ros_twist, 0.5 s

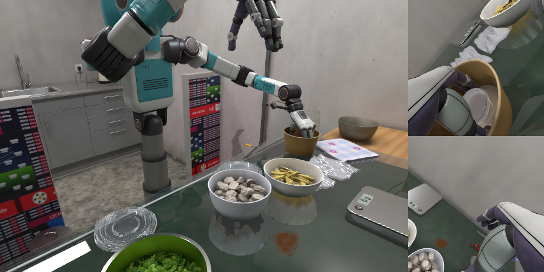R 618 -92 1345, 0 0 -100, 100 0 0, 93, tips 15 -10 122, 21 103 119, 4 105 123, -13 105 119, -28 102 98. L 516 387 951, 0 0 -100, -94 35 0, 70, tips 15 -7 122, 23 -92 122, 6 -91 123, -9 -31 78, -18 -32 70. Camera 945 -528 1351, -69 62 -36, 67 74 -1

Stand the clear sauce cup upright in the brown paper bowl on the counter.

right_twist: {linear: {x: 0.000, y: 0.000, z: 0.000}, angular: {x: 0.00, y: 0.00, z: 0.00}}
right_gripper: {position: 0.093}
right_thumb: {thumb_x: 0.000, thumb_y: 0.000, thumb_z: 0.000}
right_index: {index_x: 0.000, index_y: 0.000, index_z: 0.000}
right_middle: {middle_x: 0.000, middle_y: 0.000, middle_z: 0.000}
right_ring: {ring_x: 0.000, ring_y: 0.000, ring_z: 0.000}
right_little: {little_x: 0.000, little_y: 0.000, little_z: 0.000}
left_twist: {linear: {x: -0.002, y: -0.001, z: 0.000}, angular: {x: 0.00, y: -0.01, z: 0.00}}
left_gripper: {position: 0.086}
left_thumb: {thumb_x: 0.002, thumb_y: 0.008, thumb_z: -0.001}
left_index: {index_x: 0.000, index_y: 0.000, index_z: 0.000}
left_middle: {middle_x: 0.000, middle_y: -0.001, middle_z: -0.002}
left_ring: {ring_x: 0.000, ring_y: 0.000, ring_z: 0.000}
left_little: {little_x: 0.000, little_y: 0.000, little_z: 0.000}
